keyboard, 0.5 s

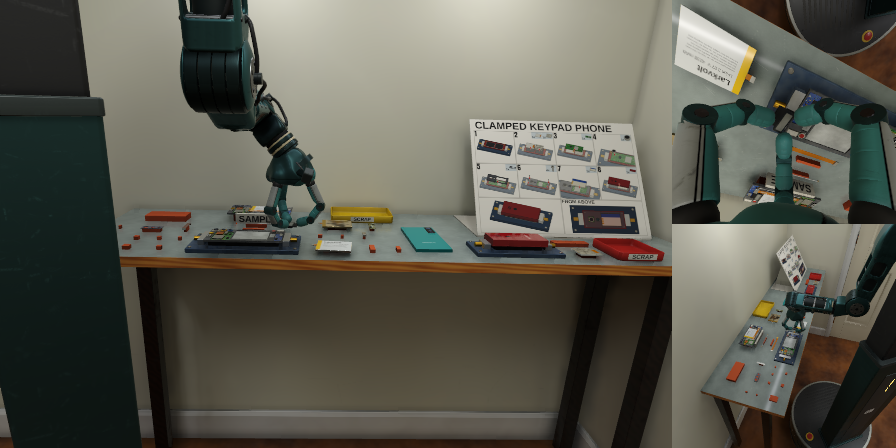R -87 250 847, 1 100 -1, -100 1 7, 24, tips 0 -19 136, 18 10 136, -18 10 136. Base. Camera 296, 1 28 96, 100 -3 0

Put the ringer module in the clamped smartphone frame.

> x15 index 0 0 -1 middle 2 0 -1 B -10 0 5.0
